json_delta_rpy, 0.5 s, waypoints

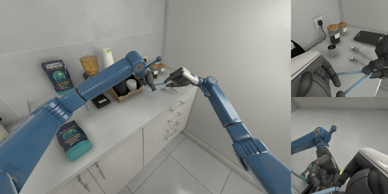R 842 -114 194, 8 89 -44, 4 44 90, 0, tips 20 50 177, 23 79 179, 9 64 90, -14 60 80, -31 59 72. L 821 -23 158, -3 -43 -90, -98 -17 11, 3, tips 25 -49 154, 25 -85 156, 9 -63 91, -14 -60 80, -32 -59 73. Camera 147 3 588, 80 4 -60, 5 -100 0

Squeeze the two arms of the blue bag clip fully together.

{"right": {"position": {"x": 0.0, "y": 0.2, "z": 0.1}, "thumb": {"thumb_x": 3.0, "thumb_y": 9.6, "thumb_z": -2.8}, "index": {"index_x": 1.2, "index_y": -8.3, "index_z": -2.6}, "middle": {"middle_x": 0.0, "middle_y": 0.1, "middle_z": -0.7}, "ring": {"ring_x": -0.1, "ring_y": 0.9, "ring_z": -0.3}, "little": {"little_x": 0.6, "little_y": -0.1, "little_z": -0.2}}, "left": {"position": {"x": 23.2, "y": -9.3, "z": 18.6}, "rotation": {"roll": -0.9, "pitch": -5.8, "yaw": -12.5}, "grip": 0.17, "thumb": {"thumb_x": -1.0, "thumb_y": 14.9, "thumb_z": 0.9}, "index": {"index_x": -1.6, "index_y": -14.8, "index_z": 0.4}, "middle": {"middle_x": 0.0, "middle_y": 0.6, "middle_z": 10.0}, "ring": {"ring_x": 0.1, "ring_y": 2.7, "ring_z": 9.1}, "little": {"little_x": 1.0, "little_y": 2.3, "little_z": 8.4}}}
